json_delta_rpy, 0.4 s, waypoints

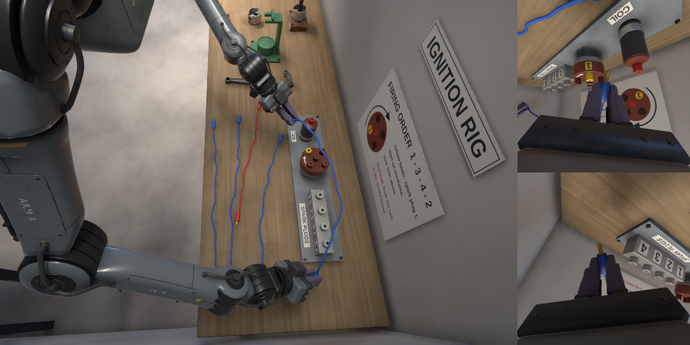R 452 -382 138, 76 15 -64, -54 69 -48, 14. L 396 106 169, 67 -36 -65, 63 74 24, 14. Base. Camera 263 -459 925, 4 43 -90, 100 4 6

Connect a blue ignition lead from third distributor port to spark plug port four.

{"right": {"position": {"x": -10.1, "y": 25.4, "z": 15.1}, "rotation": {"roll": 26.0, "pitch": -9.5, "yaw": -10.0}, "grip": 0.00}, "left": {"position": {"x": 44.2, "y": -30.4, "z": 11.5}, "rotation": {"roll": -22.6, "pitch": -11.1, "yaw": 5.6}, "grip": 0.00}, "base": {"forward": 0.0, "left": 0.1, "turn_left": 0.0}}
